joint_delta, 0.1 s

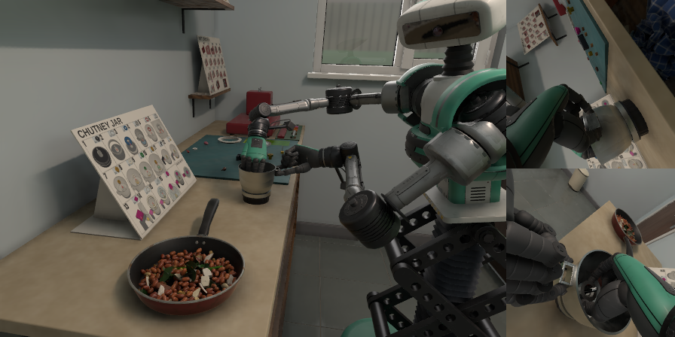R joints 88 38 -86 81 112 -63 -64, 546 -73 861, 7 1 -100, -12 99 0, 18, tips 14 25 124, 15 70 125, 7 45 63, -10 42 56, -22 41 52. L joints 53 11 -83 110 -28 -81 -3, 482 -99 892, 87 40 -30, -42 91 0, 12, tips 15 -28 124, 17 -65 125, 7 -45 63, -10 -43 56, -22 -41 51. Torso joints 214. Base. Camera 394 934 1244, 15 -94 -32, -98 -17 3

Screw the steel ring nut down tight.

R509539478574429587675485t504516496i502483496m500500500r500502499l500501499 L500499500500500499500488t505464484i505535483m500500500r500500500l500500500 B500500500
